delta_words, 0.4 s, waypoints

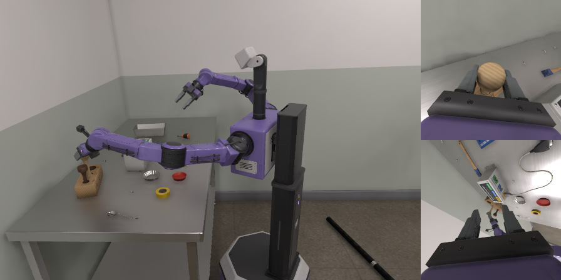R -184 385 1509, -70 65 -30, 71 57 -41, 49. L -609 512 1148, -67 56 50, 60 0 80, 54. Base. Camera 677, -2 38 93, 100 4 0

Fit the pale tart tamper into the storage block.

R right 0 tipaway 0 L down 12 tipaway 0 close 10 B500500500
